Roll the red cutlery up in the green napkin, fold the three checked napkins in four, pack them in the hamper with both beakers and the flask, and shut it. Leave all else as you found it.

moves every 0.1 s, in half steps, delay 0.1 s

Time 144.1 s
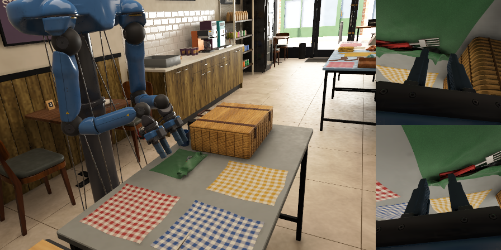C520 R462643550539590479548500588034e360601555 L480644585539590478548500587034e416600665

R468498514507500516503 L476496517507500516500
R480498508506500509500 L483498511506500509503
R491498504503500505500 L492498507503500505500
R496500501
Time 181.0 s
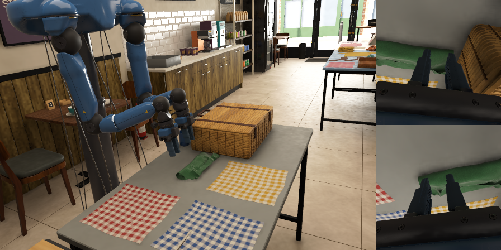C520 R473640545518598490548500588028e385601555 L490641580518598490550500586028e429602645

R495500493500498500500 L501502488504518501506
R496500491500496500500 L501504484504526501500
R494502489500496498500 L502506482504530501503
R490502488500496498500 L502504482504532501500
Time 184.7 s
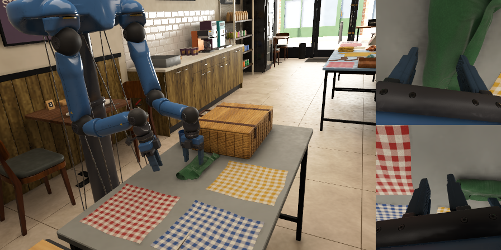C520 R457643519525597496516500599031e372602557 L493657554500600501587501451067e447594619

L500516500
L500514500
L500512500
L500508500
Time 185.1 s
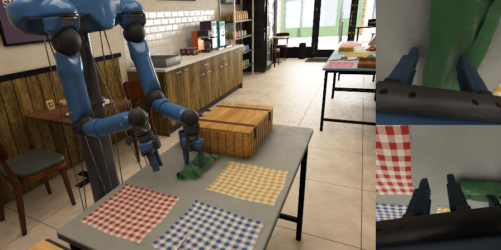C520 R457643520525597496516500599031e372602557 L493660554500600500587500451067e447594619

hold
hold
hold
L500500500500500500496
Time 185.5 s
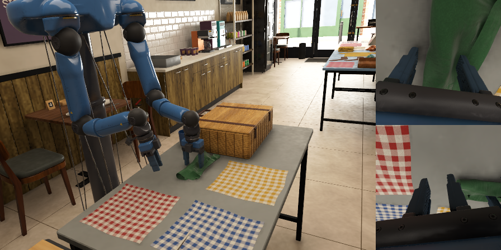C520 R457643520525597496516500599031e372602557 L493661554500600500587500451067e448594619

hold
hold
hold
L500500502500500500495
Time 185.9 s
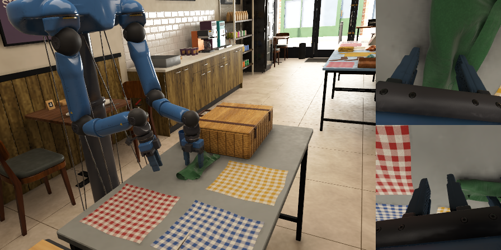C520 R457643520525597496516500599031e372602557 L494661554500600500587500451063e448594619

hold
hold
L500500500500500500496
hold
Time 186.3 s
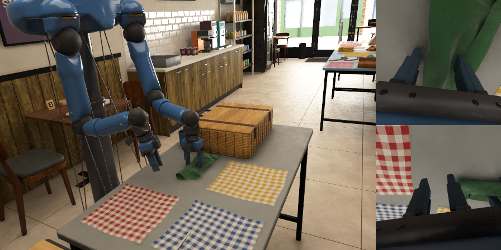C520 R457643520525597496516500599031e372602557 L494661554500600500587500451054e447594619

L500498500500500500496
hold
L500500500500500500496
hold
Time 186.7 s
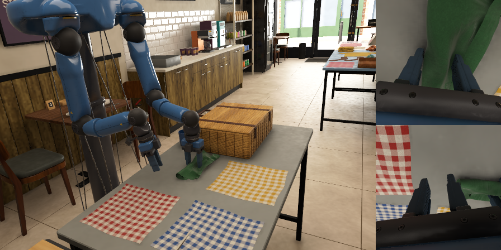C520 R457643520525597496516500599031e372602557 L494661554500600500587500451046e447594619

L500500500500500500496
hold
L500500500500500500496
hold
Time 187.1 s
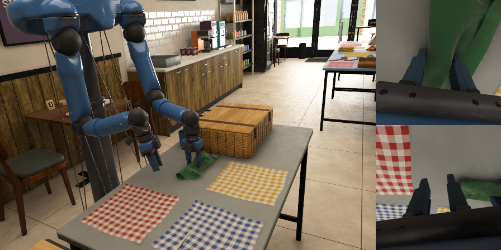C520 R457643520525597496516500599031e372602557 L494661554500600500587500451040e447594619

L498500500500500500496
hold
L500502502500500500497
hold
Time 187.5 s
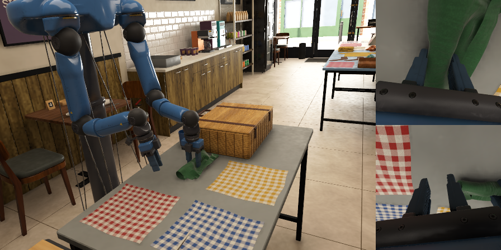C520 R457643520525597496516500599031e372602557 L493661554500600500587500451036e447594619

hold
L500502500500500500496
L500502500500500500496
L500502500500500500496
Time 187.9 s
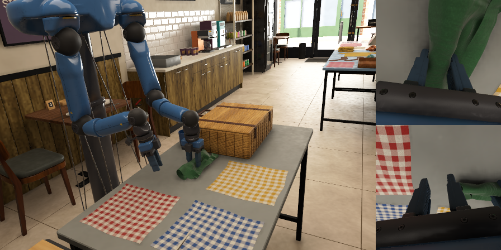C520 R457643520525597496516500599031e372602557 L494661554501600500587500451034e447594619

hold
L498502502500500502496
hold
L500502502502500500505
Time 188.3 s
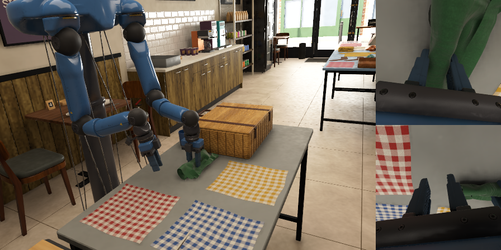C520 R457643520525597496516500599031e372602557 L493661554500600500587500451033e447594619

hold
L500502500500500500505
hold
hold
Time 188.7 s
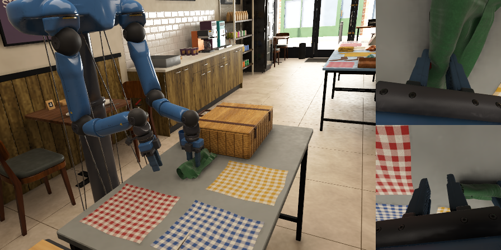C520 R457643520525597496516500599031e372602557 L494661554500600500587500452030e447594619

hold
hold
hold
hold
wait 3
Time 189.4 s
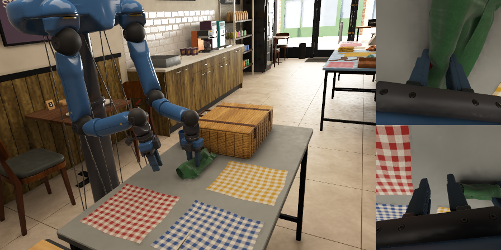C520 R457643520525597496516500599031e372602557 L494660554501600500587499452030e447594619

hold
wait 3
L498492502
L498482500
L498474498500500500505
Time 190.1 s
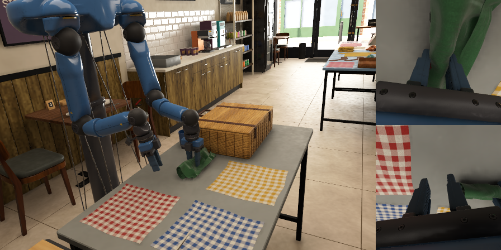C520 R457643520525597496516500599031e372602557 L493659554500600500587500452029e447594619

L498468498
L498464502500500500505
L495466503
L491468504502500500505
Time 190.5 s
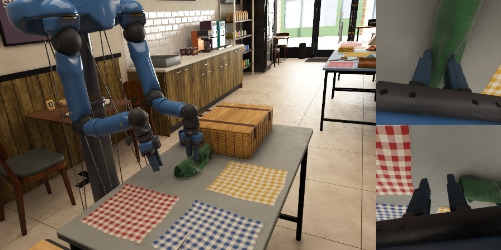C520 R457643519525597496516500599031e372602557 L493652554500600500587499452023e447594620

L487468505502500500505
L489478504500500500505
L496492501500500500505
L500498500500500500505
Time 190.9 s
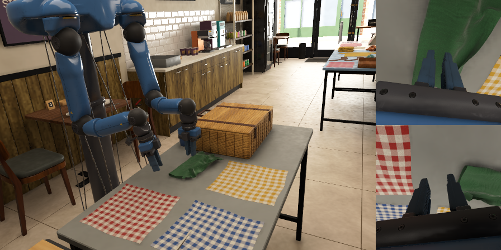C520 R457643520525597496516500599031e372602557 L491647555500600500587500452012e446595621

L500500500500500500505
L500500500500500500505
L500500500500500500505
L500500500500500500505
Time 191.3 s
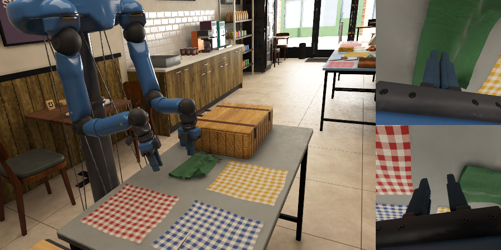C520 R457643519525597496516500599031e372602557 L491647555500600500587500451002e446595621

L500500500500500500505
L500498500500500500490
hold
hold
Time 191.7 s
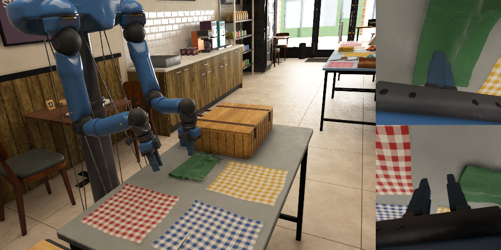C520 R457643520525597496516500599031e372602557 L491647555500600500587500451000e446595621

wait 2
R502500500500496498500
R504502501500490498506
R508506500503484497500
R510508500503480495512
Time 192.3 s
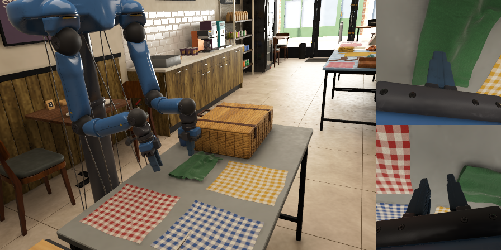C520 R457643520526596498511499599031e372602556 L491647555500600500587500451000e446595621

R512508501503476495500
R516508501504470493508
R516510501504468493500
R516510503504468493506
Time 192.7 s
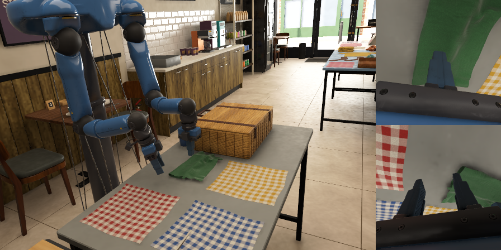C520 R460645520530595505494497600050e374602556 L491647555500600500587500451000e446595621

R514510503504470493500
R514510501504468493507
R514510501504468493500
R514510501504470493506
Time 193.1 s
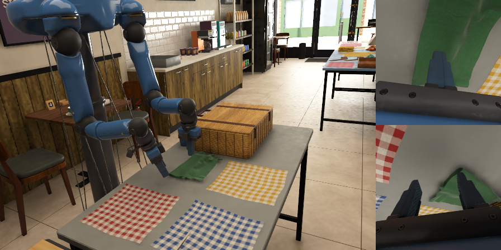C520 R464648520533593517466495594063e378602553 L491647555500600500587500451000e446595621

R514510501504470493500
R514512503504468493507
R514510503504468493500
R514510501504468493506
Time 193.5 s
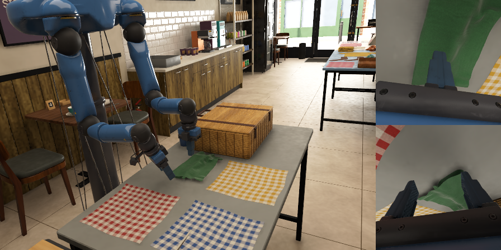C520 R467650520533591526447495585076e381601550 L491647555500600500587500451000e446595621

R514510501504468493500
R512510501504470493506
R512510501504470493500
R512508501504470493505
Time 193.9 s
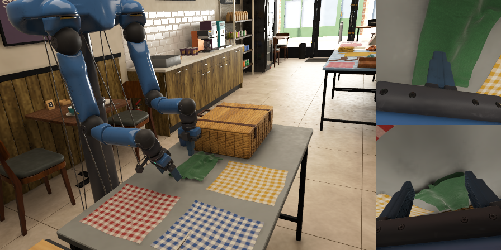C520 R470653521531588537428496569088e387600546 L491647555500600500587500451000e446595621

R510508502503474495500
R508506502503480495500
R506504501501486496500
R502504500500490498500
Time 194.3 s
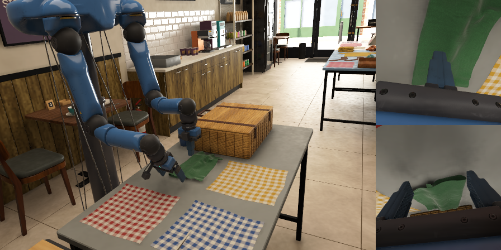C520 R472654521527585545415499553093e392599542 L491647555500600500587500451000e446595621

R500500500500494498500
hold
R500500500
hold
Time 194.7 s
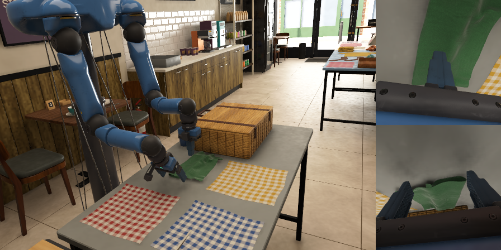C520 R472655521526585547413500549093e393599541 L491647555500600500587500451000e446595621

hold
hold
R502496500500504502500 L502500500500496500500
R506494501497508503494 L506500501500490500510
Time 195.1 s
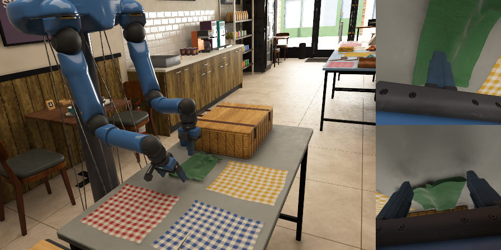C520 R472655521526585546413500549093e393599541 L491647555500600500588500452000e446595621

R510492502494514507500 L512500502500486500506
R512490501494518509487 L516498503498480500507
R516488501494522511500 L519498506498474500500
R518486502493526513487 L521498507498472500507
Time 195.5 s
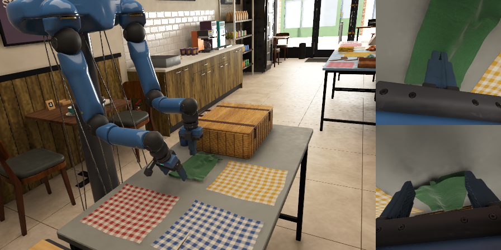C520 R475653521526588540419497559080e393599542 L494647556500600500593500464002e447594620

R518484500493528513500 L523500505498470500500
R518484502493528513493 L523500505500468500500
R518484502491528512500 L523498505500468500500
R518484502491528514494 L523498505498468498504
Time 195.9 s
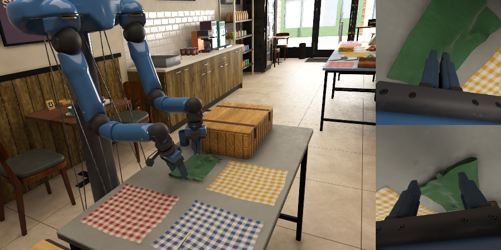C520 R479650521524592530434493575066e395598543 L499647557500600499599499487008e449594620

R518486502493528513500 L523498505498468498500
R520488502496528511494 L523498507498470500503
R520490502496528511500 L523500507498470500500
R520492502494530511495 L522500505500468500500
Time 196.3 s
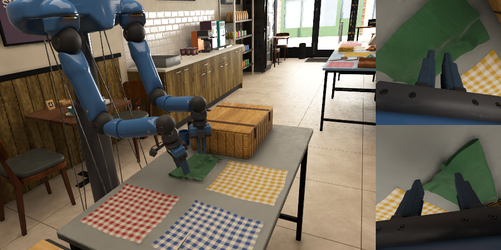C520 R483647521520596520453492588054e399598544 L504646558502600498599499511015e451593620

R520494502494530511500 L523498505500468500500
R522494501496530509497 L523498505498470500505
R522498501496530509500 L523500505498470500500
R522500503496530507497 L523498505498468500500
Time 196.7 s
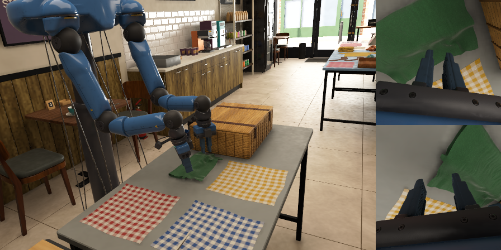C520 R488646522516598512476492597046e404596544 L509646559502600498594499535020e454592619

R522502503496530507500 L523498507498468500500
R522504503496530507497 L523498505500468500505
R524504503497532505500 L523498505500468498500
R524504501497532505500 L523498505498470498500
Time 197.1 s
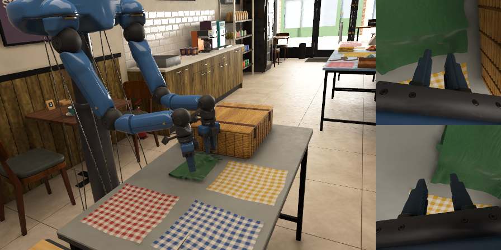C520 R493647522512599506499494600040e409594544 L515646560503600498582499557025e457590618

R524504501499532506500 L523500507498470500500
R524506503499532504495 L523500507498468500505
R522506505497530503500 L523500505498468500500
R522506503497530505500 L523504505500470500500
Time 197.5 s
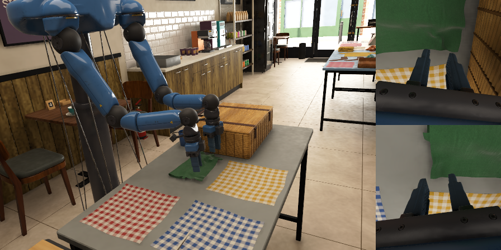C520 R499648523509600502524496597035e415591544 L520646562504600497566499575030e459589618

R524510501497532505500 L523518507500470500500
R524518503497530505497 L521532507498474500500
R516532503499522504500 L514540503498484500500
R508542502500512502500 L506542501500494498503
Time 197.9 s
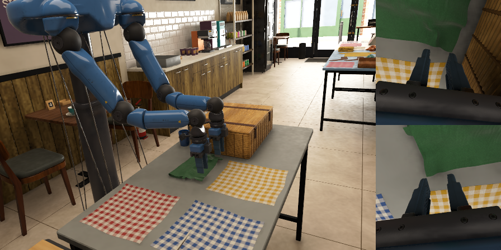C520 R504652523505600498546500589032e423586544 L525651563504600498549500587030e462587617

R502536500 L502534500500500498500
R500524500 L500524500
R498512500
L500502500500500500503
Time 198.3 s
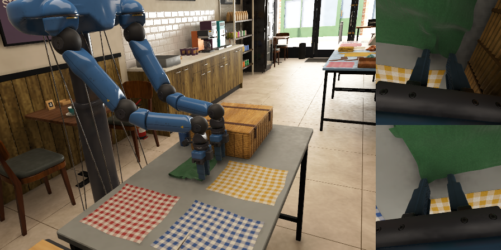C520 R504659523504600497549500587032e426584543 L526658563505600498548499587033e463586616

R500500500
hold
hold
hold
hold
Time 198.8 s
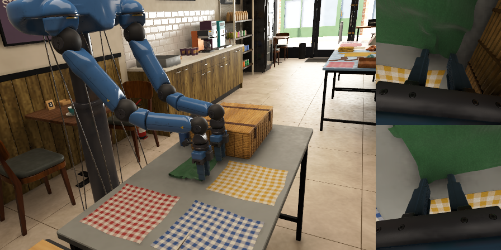C520 R504659523504600497549500587032e426584543 L526658563505600498548499587033e464586616

hold
hold
hold
R498500500
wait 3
R500504498 L500504500
R500508498 L500508500
R502508500 L500510500
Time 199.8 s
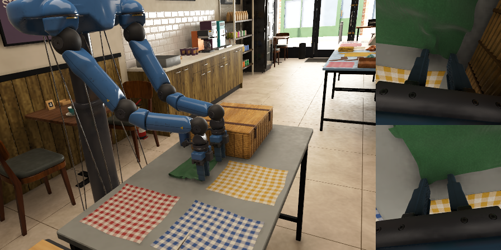C520 R504660523504600497549500587032e426584543 L526659563505600498548499587033e464586616

R502508500 L500510500
R500508500 L500508502
R500508498 L498506502500500500497
L498504500500500500509
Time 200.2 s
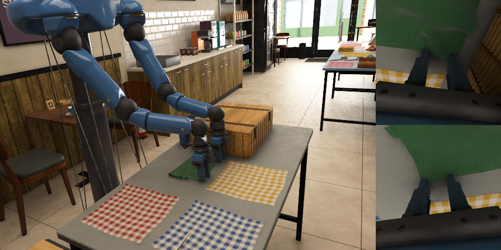C520 R505661523504600498549500587032e426584543 L526661563505600498548499587033e464586616

hold
hold
hold
hold
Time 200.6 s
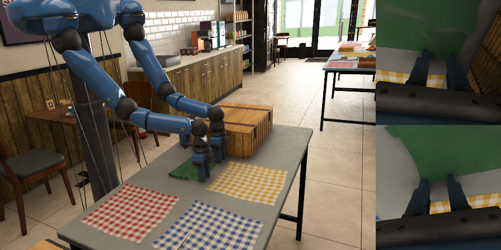C520 R505661523504600498549500587032e427583543 L525661563505600498548500587032e464586616

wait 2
R502506502500500500494 L500502498500500500496
R503506505500500500490 L499502496
R503506507500500500490 L497502493
R503506507500500500490 L497502493
R503506507 L497502493500500500496
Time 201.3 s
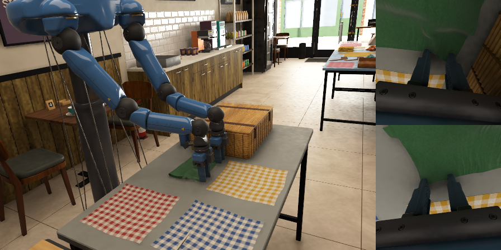C520 R505661524504600498549500587026e428583543 L525661562505600498548500587028e464586615

R503506507500500500490 L497502493
R504506511500500500490 L496502491500500500496
R505506513500500500490 L494502489
L495502493500500500496
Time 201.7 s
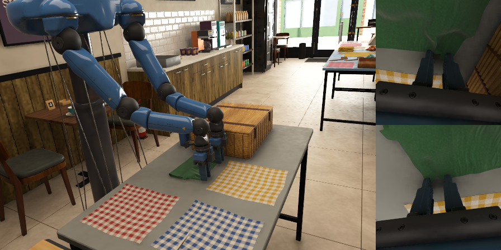C520 R506661525504600498549500587022e428583543 L524661561505600498548500587020e464585615

hold
R498506500500500500494 L500502500500500500496
R498506500500500500494
R498506500500500500494 L502502498500500500497
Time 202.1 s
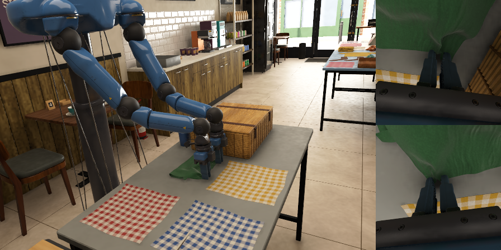C520 R507661526504600498549500587012e429582544 L523661560505600498548500587012e464585614

hold
R500506502500500500495 L500502500500500500497
hold
L500502500500500500497
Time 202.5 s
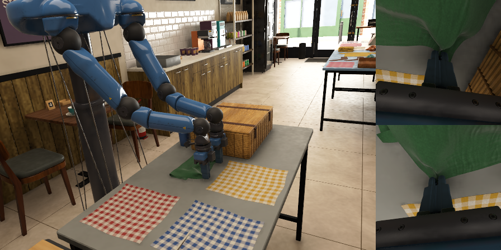C520 R507661526504600498549500587002e429582544 L523661560505600498549500587002e464585614

hold
hold
L502502500500500500505
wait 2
R496494501 L500494500
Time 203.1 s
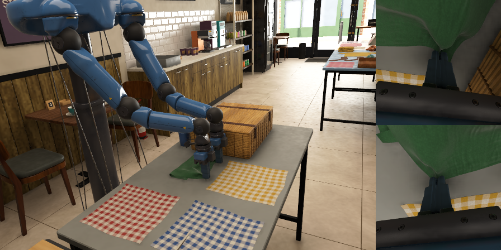C520 R507661526504600498549500587001e429582544 L523661560505600498549500587002e464585614

R493482503498500498500 L498482502498500498500
R493468503497500495500 L495470503497500495500
R491460504497500495500 L491464504497500495500
R486458507497500495500 L489464506499500496500
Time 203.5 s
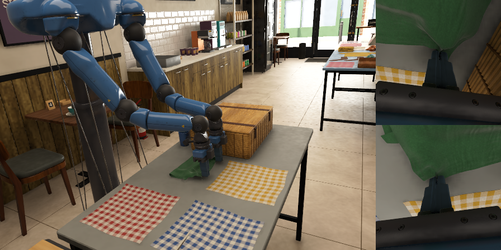C520 R505656527506600496549500587001e423586545 L523657560507600496549500587002e460588617

R483462511497500495500 L486466507499500496500
R483464511499500496500 L484468507497500495500
R483464511499500496500 L484470509497500495500
R481466510497500495500 L483470511499500496500
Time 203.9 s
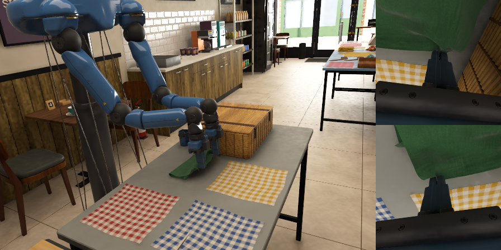C520 R502649528510599494549500587001e418590547 L520650561510599495549500587002e457591620

R479466512 L481470510499500496500
R477466512498500498500 L479470510497500495500
R477470513497500495500 L479474512497500495500
R474474515497500495500 L477476512497500495500
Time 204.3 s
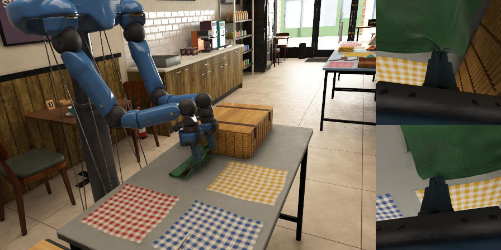C520 R498641531513599493549500587001e412593549 L516643564514599493549500587002e452594624

R470476516499500496500 L475478513
R470478516499500496500 L474480515499500496500
R470478516497500495500 L474480515497500495500
R470478518 L472480515497500495500
